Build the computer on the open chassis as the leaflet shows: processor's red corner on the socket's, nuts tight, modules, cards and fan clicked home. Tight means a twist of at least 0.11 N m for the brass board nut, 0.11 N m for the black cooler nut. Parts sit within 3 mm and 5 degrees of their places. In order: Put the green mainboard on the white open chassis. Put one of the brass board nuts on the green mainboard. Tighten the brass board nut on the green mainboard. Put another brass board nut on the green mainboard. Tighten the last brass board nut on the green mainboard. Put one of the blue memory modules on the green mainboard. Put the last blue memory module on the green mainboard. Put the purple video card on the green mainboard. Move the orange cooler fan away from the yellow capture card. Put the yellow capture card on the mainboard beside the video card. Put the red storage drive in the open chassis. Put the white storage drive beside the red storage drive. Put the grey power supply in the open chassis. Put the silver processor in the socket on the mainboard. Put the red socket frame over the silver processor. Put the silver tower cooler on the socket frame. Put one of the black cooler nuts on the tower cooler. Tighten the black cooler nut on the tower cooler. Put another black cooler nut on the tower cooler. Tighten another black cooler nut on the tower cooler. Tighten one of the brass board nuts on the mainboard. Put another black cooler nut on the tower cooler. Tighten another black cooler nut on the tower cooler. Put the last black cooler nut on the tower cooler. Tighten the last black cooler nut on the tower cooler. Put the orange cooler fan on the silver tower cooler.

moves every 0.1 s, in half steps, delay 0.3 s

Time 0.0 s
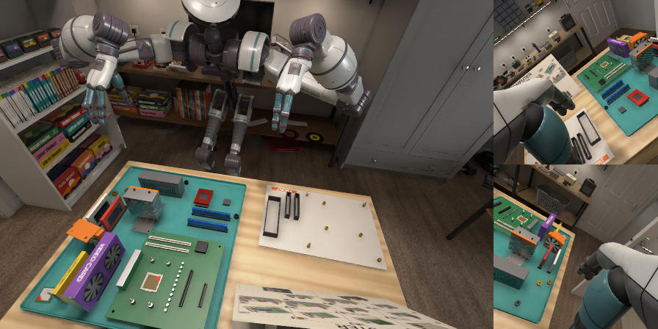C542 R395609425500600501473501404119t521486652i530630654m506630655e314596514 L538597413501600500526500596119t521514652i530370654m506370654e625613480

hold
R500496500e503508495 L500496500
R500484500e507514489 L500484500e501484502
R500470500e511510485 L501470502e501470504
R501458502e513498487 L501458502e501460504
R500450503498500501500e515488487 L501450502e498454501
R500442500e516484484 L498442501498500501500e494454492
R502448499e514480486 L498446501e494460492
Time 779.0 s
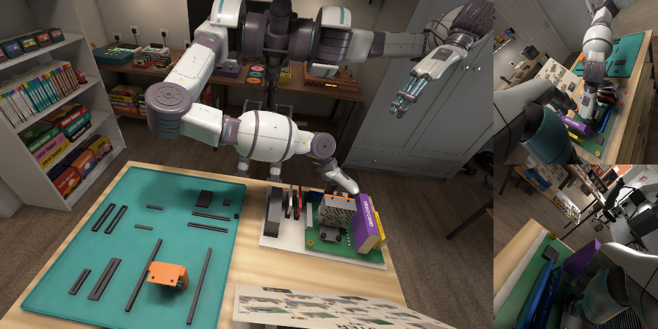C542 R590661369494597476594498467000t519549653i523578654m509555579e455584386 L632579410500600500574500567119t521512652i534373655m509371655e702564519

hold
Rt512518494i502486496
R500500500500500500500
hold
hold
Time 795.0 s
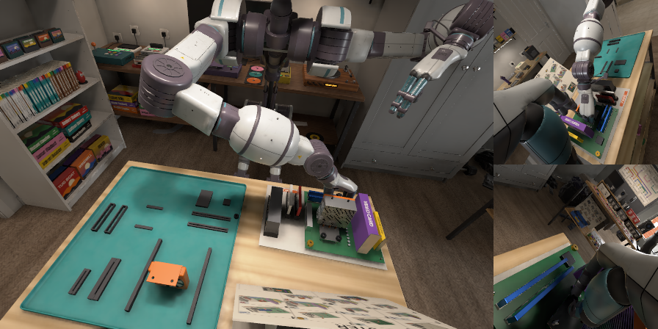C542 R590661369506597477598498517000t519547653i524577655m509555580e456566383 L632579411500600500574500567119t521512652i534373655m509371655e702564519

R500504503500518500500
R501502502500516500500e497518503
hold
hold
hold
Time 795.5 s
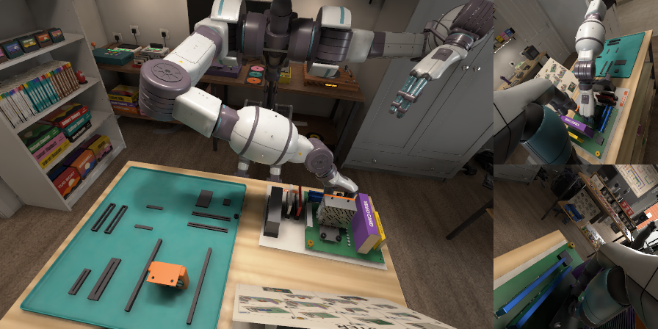C542 R590661369504597476600498506000t518547653i524577655m509556579e455570384 L632579410500600500574500567119t521512652i534373655m509371655e702564519

R500504503500508500500t508519494
R501504504500516500500
R499502506500518500500
R501502507500516500500
R501502504500512500500
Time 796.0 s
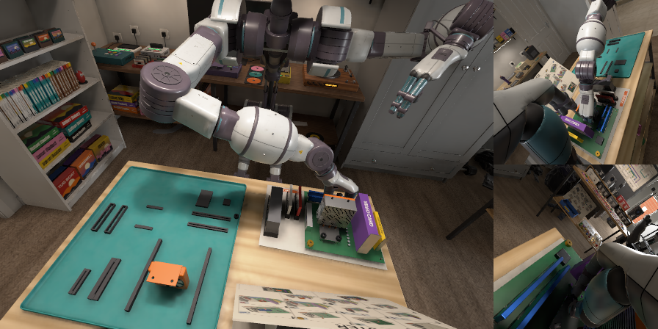C542 R590661369502597476600498500000t519548653i524577655m509555579e454573384 L632579410500600500574500567119t521512652i534373655m509371655e702564519

R501502504
Rt509519493
hold
hold
R501504507502508499500
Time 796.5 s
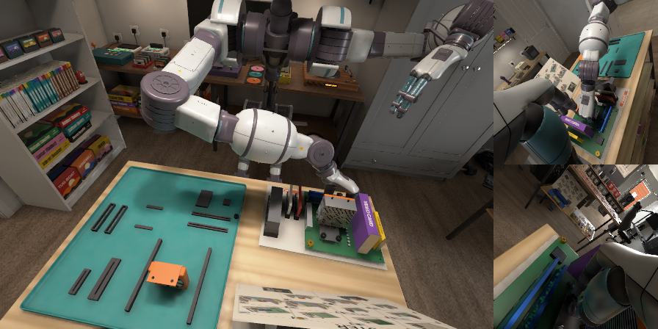C542 R590661369500597475600498490000t518548653i524577655m509555579e454577385 L632579410500600500574500567119t521512652i534373655m509371655e702564519

R501504507502514499500
R501504507500518500500t510519494
R502502506500518500500e507520502
R502502506500512500500
Rt512519493
hold
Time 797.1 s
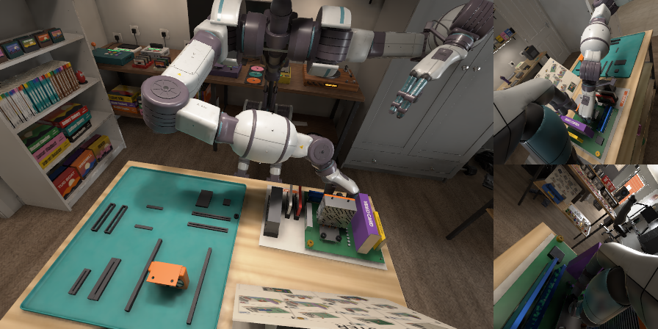C542 R590662369498597476598498482000t518548653i524577655m509555579e454581385 L632579410500600500574500567119t521512652i534373655m509371655e702564519

hold
R502504506500506500500
R504504507502514499500
R504504507502518499500
R502502506500516500500
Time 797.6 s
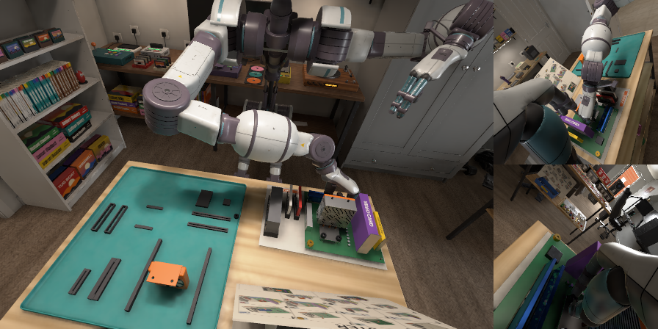C542 R590661369496597475597498477000t519548653i524577655m509555579e454582385 L632579410500600500574500567119t521512652i534373655m509371655e702564519

R502502506500516500500
R504504505500516500500
R504504505500510500500
hold
hold
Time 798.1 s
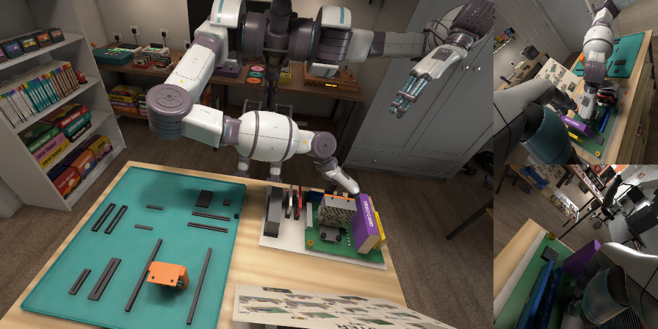C542 R590661370493597476593498465000t520548653i524577655m509555579e456586386 L632579411500600500574500567119t521512652i534373655m509371655e702564519

R500500500500500500500
hold
hold
hold
R500500500500500500500
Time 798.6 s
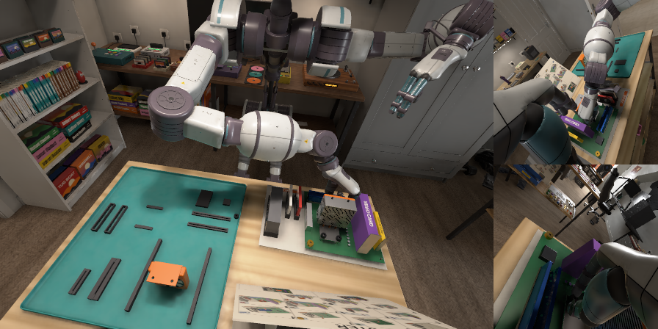C542 R590661370492597477592498461000t521547653i524577655m509555579e456587386 L632579410500600500574500567119t521512652i534373655m509371655e702564519

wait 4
Rt505510497i501491497
Rt499500500i500499500
Rt500499500i500501500
hold
Rt501499500i500501500
hold
Rt501495500i499504500m500500501
Rt501486499i498509499m500499506
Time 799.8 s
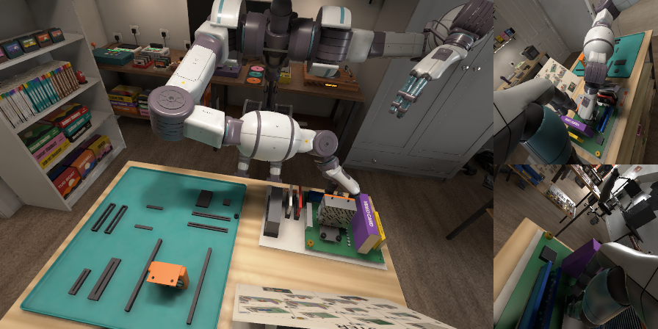C542 R590661370492597477592498461002t520545653i524580655m509555579e456587386 L632579411500600500574500567119t521512652i534373655m509371655e702564519

Rt501484499i498508499m500500507
Rt501485500i499503500m500500507
Rt500495500i500499500m500500507
Rt500502501i501497501m500499506
Rt499504501i500496500
Rt499505500i500497500m500500503
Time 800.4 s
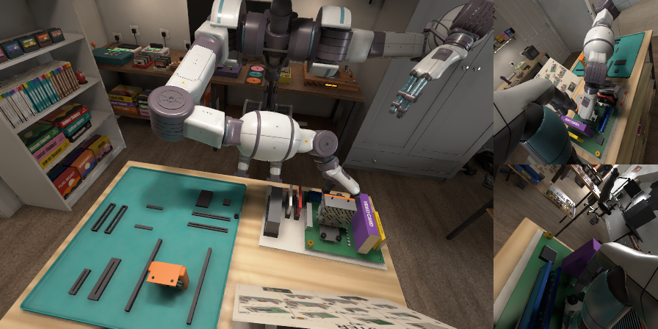C542 R590661370492597477592498461022t522529653i522587655m509555586e456587386 L632579411500600500574500567119t521512652i534373655m509371655e702564519

Rt500505500
hold
R500502500500498500500
R503504503500494500500
R503502503503484500500
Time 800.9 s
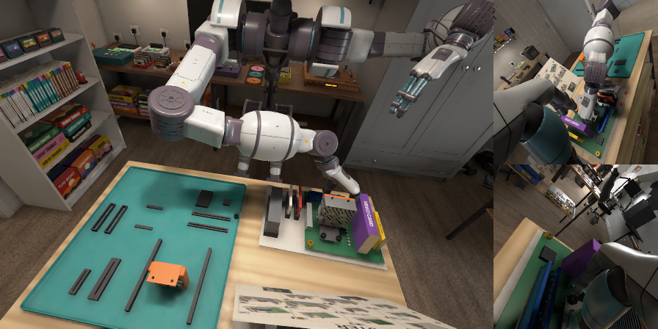C542 R590661370492597477592498461015t521534653i523584655m509554593e456587386 L632579411500600500574500567119t521512652i534373655m509371655e702564519

R498500501502472499500
R496498498502466496500
R495498497502464496500t501500500
R496500495502464496500t500499500
R496502495500464497500t500498500e499444493
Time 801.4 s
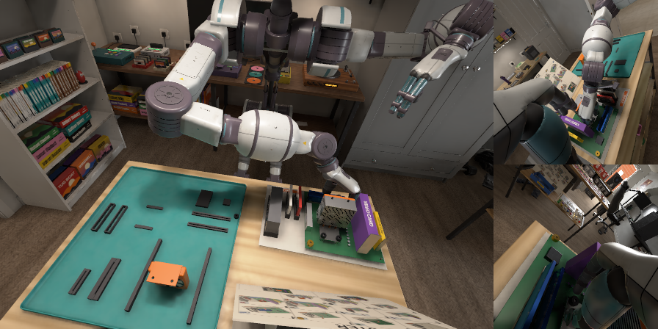C542 R590661371495597476597499476014t521535653i523584655m509554593e455584386 L632579411500600500574500567119t521512652i534373655m509371655e702564519

R497502497500464497500
R498504494500464497500
R498504494500472497500
hold
hold
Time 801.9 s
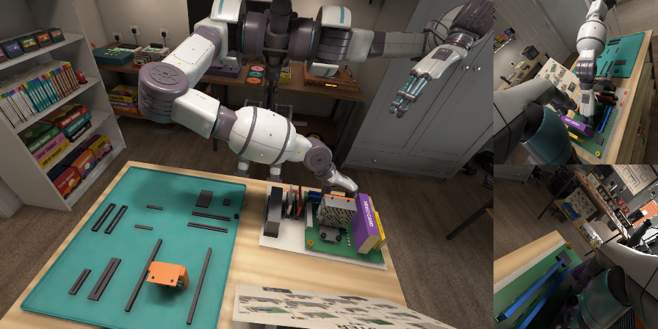C542 R590661370506597477600496509015t522533653i523584655m509554593e454571384 L632579411500600500574500567119t521512652i534373655m509371655e702564519

Rt499498500
hold
Rt499503500i500496500
Rt500504500i501495500
Ri501495500
Rt501504500i501495500
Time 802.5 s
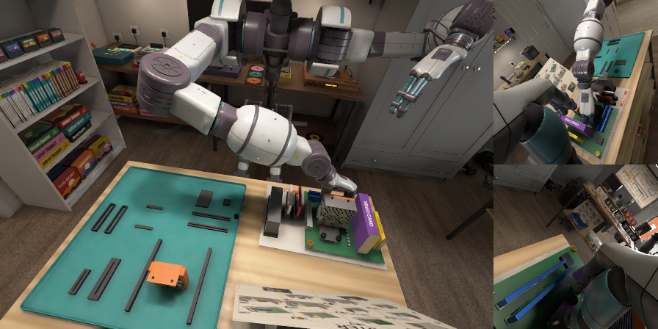C542 R590661370509597477598495518015t521534653i523584655m509554593e455566383 L632579411500600500574500567119t521512652i534373655m509371655e702564519

R500504500t501504500i499500500
hold
Rt501504500i500500499
Rt500505500
hold
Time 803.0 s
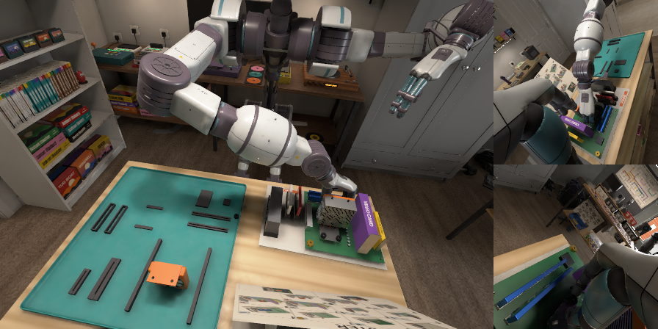C542 R590661369509597477598495518009t521538653i523580655m509554593e455566383 L632579411500600500574500567119t521512652i534373655m509371655e702564519

Rt501505500i500501500
Rt501505500
Rt501505500
Rt501505500
Rt501505500
Rt501504499i500497500
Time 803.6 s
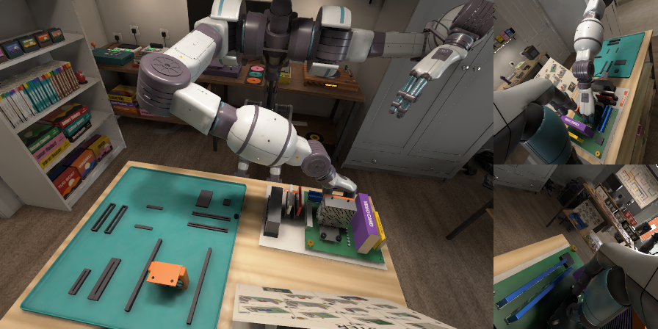C542 R590661369509597477598495518004t520543653i523581655m509554593e455566383 L632579411500600500574500567119t521512652i534373655m509371655e702564519

Rt502511496i501490497m500500497
Rt503517493i503483495m500499496
Rt503519492i503482494
Rt503519493m500500496
Rm500500496
R500504503500502500500t504518494m500500496
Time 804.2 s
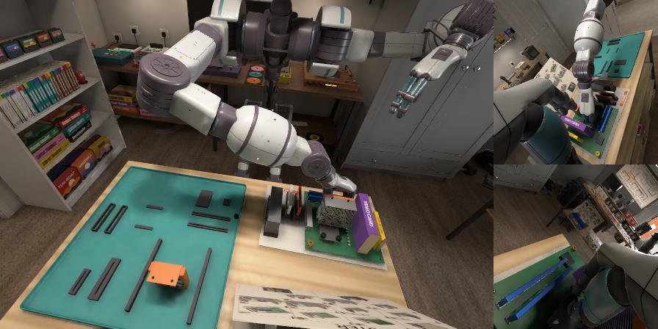C542 R589661369509597477598495518000t520548653i524579654m509554590e455566383 L632579410500600500574500567119t521512652i534373655m509371655e702564519

R500504503500510500500m500500496
R503504503500516500500e496516501
R503504503500518500500m500500496
R501502502500514500500
Rt507518494m500500497
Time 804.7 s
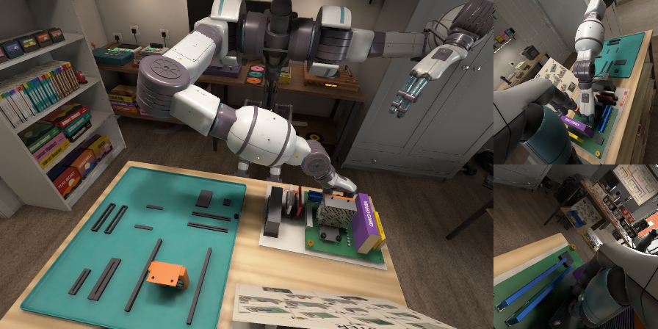C542 R589661369508597477599495513000t518548652i524578654m509554584e454567384 L632579411500600500574500567119t521512652i534373655m509371655e702564519

R501502502500502500500
Rm500501498
hold
R500504503500504500500
R500502503500512500500
R501502502500516500500
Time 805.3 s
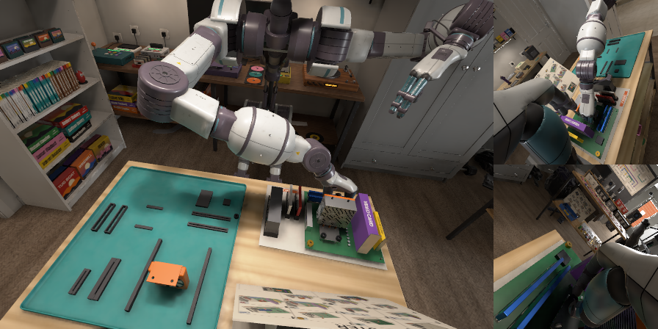C542 R590661369506597476600495505000t518548652i524578654m509554580e453571384 L632579410500600500574500567119t521512652i534373655m509371655e702564519

R501502502500518500500t508518493m500501500
R501502502500514500500
hold
hold
R502502506500508500500e501510502
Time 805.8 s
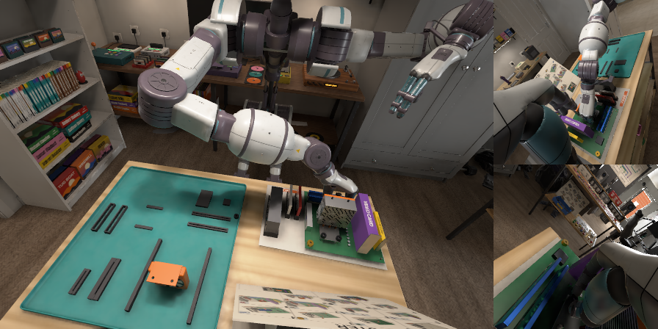C542 R590661369503597476600495495000t518548652i524578654m509555579e452576385 L632579410500600500574500567119t521512652i534373655m509371655e702564519

R502502506500516500500e501522504
R502502506500518500500
R502502506500516500500
R504502505500510500500
R503502503
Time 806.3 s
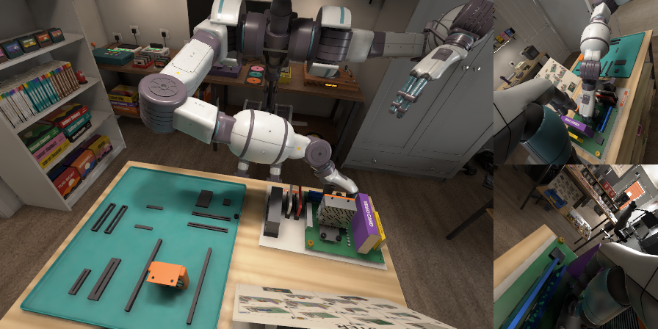C542 R589661369501597476599495486000t519548652i524578654m509556579e452579386 L632579410500600500574500567119t521512652i534373655m509371655e702564519

hold
Rt509518494
R501502504500502500500
R502502506500508500500
R504502505500514500500
R504502505500518500500
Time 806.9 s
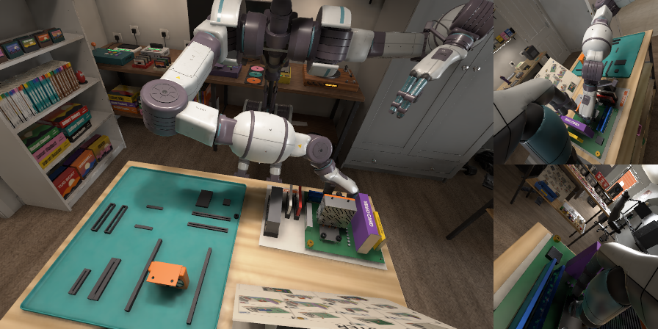C542 R590661370499597476598495478000t518548652i524578654m509556579e452583386 L632579410500600500574500567119t521512652i534373655m509371655e702564519

R504502505500516500500
R503504503500510500500
hold
hold
R501502502499508498500
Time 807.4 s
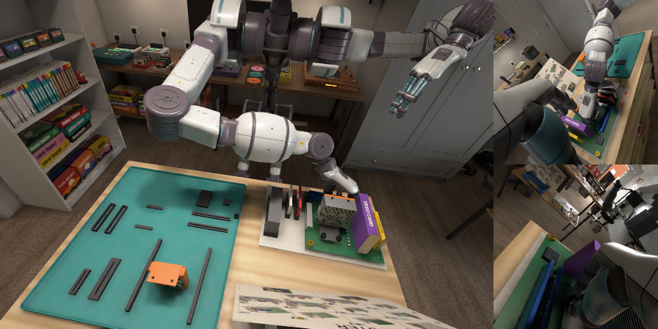C542 R590661370496597476594495466000t519548652i524578654m509556579e454588387 L632579411500600500574500567119t521512652i534373655m509371655e702564519

R501502502499514498500
R503502500500518500500e511514501
R503502500500516500500
R501502502500510500500t510518494
R501502502
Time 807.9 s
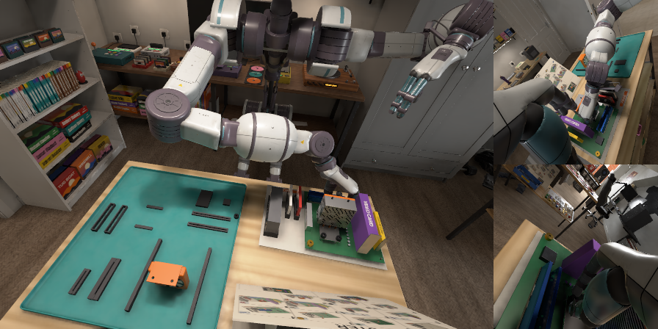C542 R590661370495597476592495461000t519548652i524578654m509556579e454590387 L632579410500600500574500567119t521512652i534373655m509371655e702564519

hold
hold
R503502500500508500500
R503502500500516500500
hold
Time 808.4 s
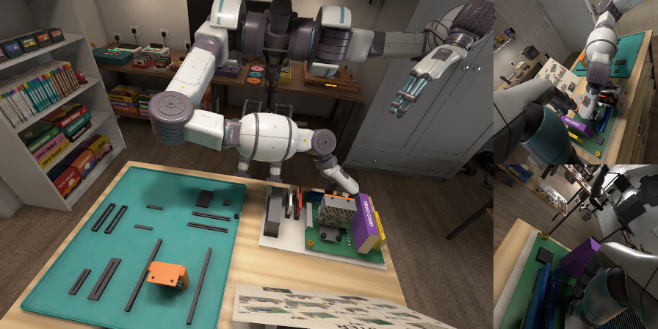C542 R590661370493597476589495454000t519548652i524578654m509556579e456591387 L632579410500600500574500567119t521512652i534373655m509371655e702564519

hold
hold
R501504502500508500500
R501504502500514500500
R503502500500512500500
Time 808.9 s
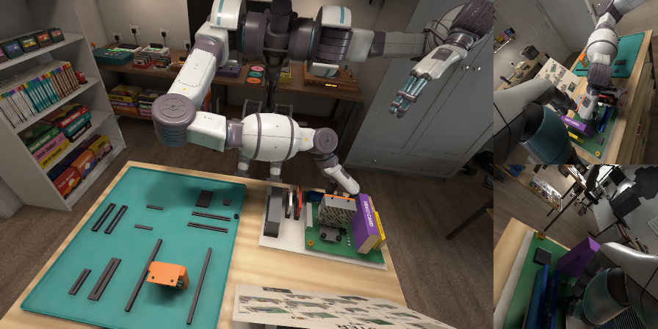C542 R590661370492597477586495449000t519548653i524577654m509556579e457593388 L632579411500600500574500567119t521512652i534373655m509371655e702564519

Rt512518494
R500502500
hold
R500500500500500500500
hold
hold
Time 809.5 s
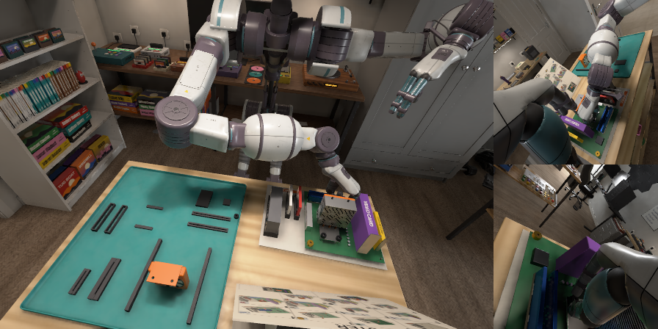C542 R590661370490597478582495443000t519548653i524577654m509556579e459595388 L632579411500600500574500567119t521512652i534373655m509371655e702564519

hold
Rt511516495i501487497
Rt504507498i500495499
Rt499500500i500500499
Rt500499500i500500499
Ri500501500
Rt502499500
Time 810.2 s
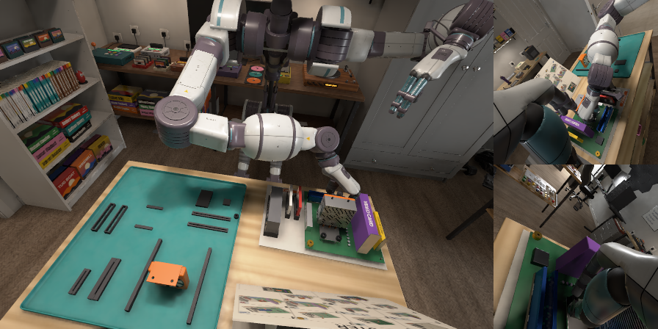C542 R590661371490597478582495443000t519547653i524578654m509556579e459595388 L632579411500600500574500567119t521512652i534373655m509371655e702564519

Rt502499500i500501500
R500500500500488500500
R500500500500472500500
R497498500499464498500
R496496498500464500500i500499500e475462495
R497496497500476500500i500498500
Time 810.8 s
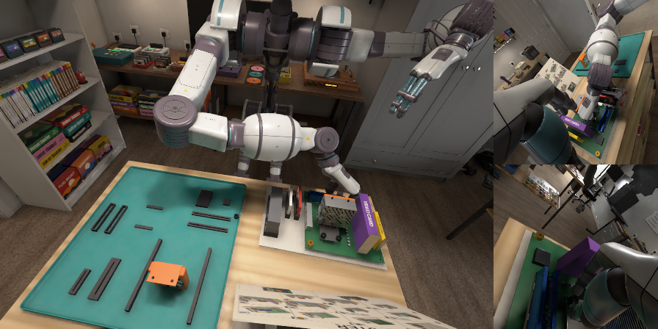C542 R590661371491597477586495448003t519544653i524580654m509556579e458594388 L632579411500600500574500567119t521512652i534373655m509371655e702564519

R500498497502490499500t501497500i500499501m500499505
R500500500t501493500i499500501m500500507
Rm500500507
Rm500500503
R500488500m500500503
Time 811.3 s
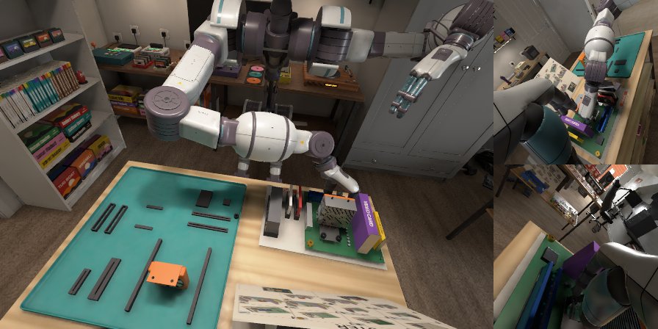C542 R590661370497597475595495468003t520543653i524579654m509555581e454588387 L632579411500600500574500567119t521512652i534373655m509371655e702564519

R500474500t501499500i500499500m500500503
R500452500e499462493
R501434502m500500503e499450490
R501428502e498450491
R500438500m500500502e498458494
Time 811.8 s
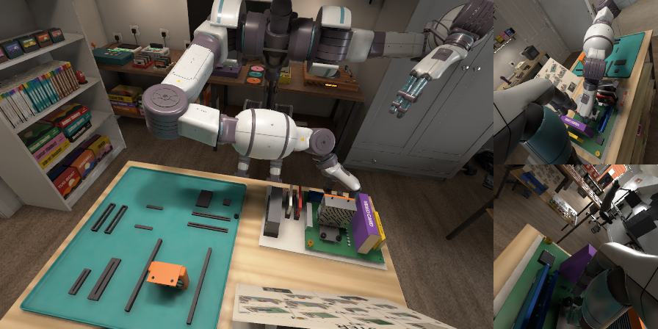C542 R590657370497597476594495468009t521538653i523579655m509555588e453586387 L632579410500600500574500567119t521512652i534373655m509371655e702564519

R500452500m500500502e499466496
R500470500
R500486500
Rm500499501
hold
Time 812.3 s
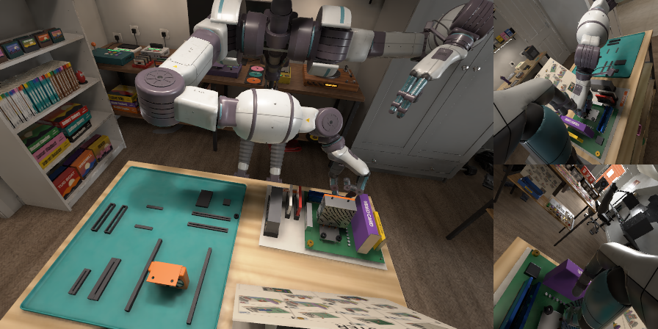C542 R590641370497597476595495468009t521537653i523579655m509555591e452574385 L632579411500600500574500567119t521512652i534373655m509371655e702564519

hold
R496482501500502500500t500496500i500504500
R487464500500506500500t500493500i499507500
R465452498502516496500t500493500i499507500
R442454502502528493500e448488515
R425464500501534492500e437496521
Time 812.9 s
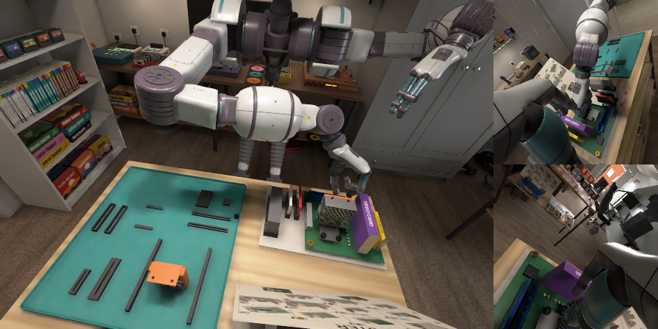C542 R590638370497597476594495467010t521537653i523579655m509554593e452573385 L632579410500600500574500567119t521512652i534373655m509371655e702564519

R422476500501536492500e437508524
R421488499502536493500e438516526
R423496499502536493500e442516527
R423498499502536493500e445516528
R422500500501538494500e448516528
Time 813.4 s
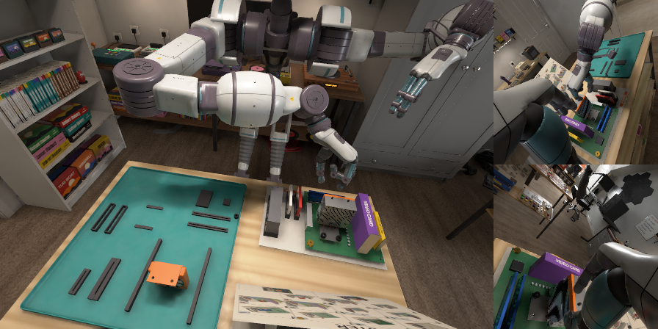C542 R572627370497597478581489442020t521530653i522586655m509554593e435572391 L632579411500600500574500567119t521512652i534373655m509371655e702564519

R421502499501538494500e449516530
R422500497501536494500e450512531
R422502500502536496500e455512530
R422502500503538495500e458512530
R423502499502538496500e458512530
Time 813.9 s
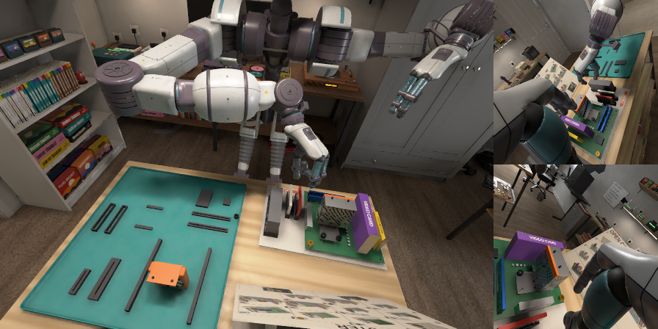C542 R553627370497598480559485420020t521530653i522586655m509554593e422576397 L632579410500600500574500567119t521512652i534373655m509371655e702564519

R422502500502538496500e460508531
R422502500502538496500e459506532
R421504499502536496500e461508535
R421508499502536496500e464508535
R422516500502538496500e466514534
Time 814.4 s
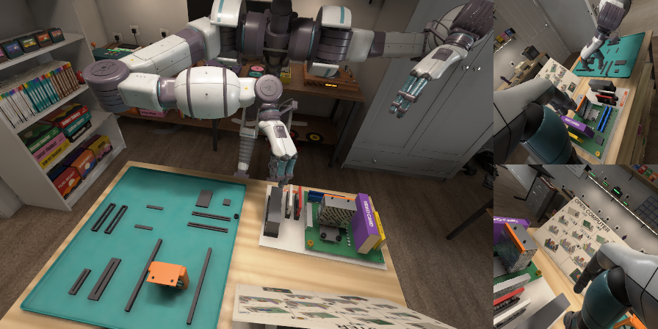C542 R532627370497598483527484405020t521530653i522586655m509554593e410579407 L632579410500600500574500567119t521512652i534373655m509371655e702564519

R423534499502538496500e468524537
R425554498502536499500e470532538
R433576498502530499500e478540539
R450590500502524499500e484546534
R469592500500516500500e492544525
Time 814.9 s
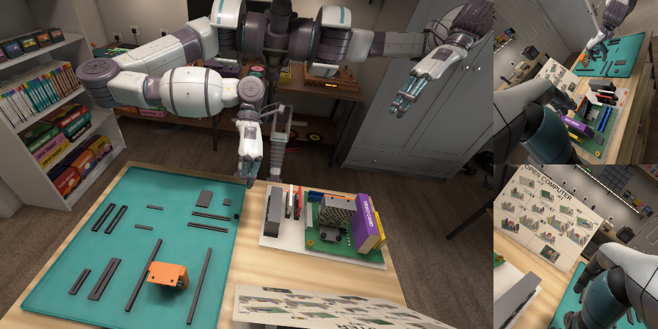C542 R511631370497599485493485401020t521530653i522586655m509554593e399583417 L632579411500600500574500567119t521512652i534373655m509371655e702564519

R484580500500508500500e498538517
R493558501e502528512
R498536501e502518506
R500518500
hold
